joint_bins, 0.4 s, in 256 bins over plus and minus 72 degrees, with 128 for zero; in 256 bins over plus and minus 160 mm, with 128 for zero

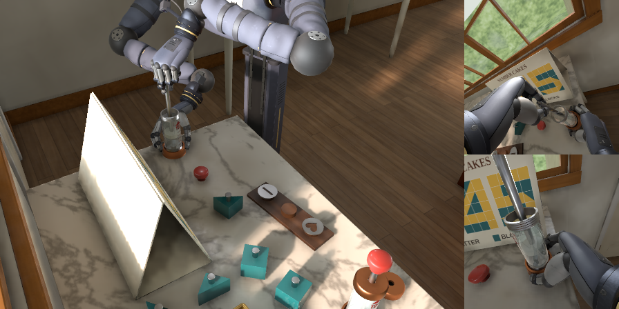R joints 55 9 -103 103 -7 -93 160, 476 94 18, 51 55 -67, 76 -64 5, 59, tips 15 10 125, 24 84 125, 7 84 125, -10 42 56, -22 42 51. L joints 85 40 -80 129 50 -94 84, 481 98 217, 7 -1 -100, -100 0 -7, 0, tips 15 -36 124, 16 -55 126, 6 -45 63, -10 -43 56, -22 -42 51. Torso joints 738. Base. Camera 1091 816 787, -59 -48 -65, -63 77 0

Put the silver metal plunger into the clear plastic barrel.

128 128 128 128 128 128 128 118 128 128 128 128 128 128 128 128 128 128 128 128 128 128 128 121 128 123 128 118 132 130 0 128 128 128 128 128 128 128 128 128 128 128 128 128 128 128 128 128 128 128
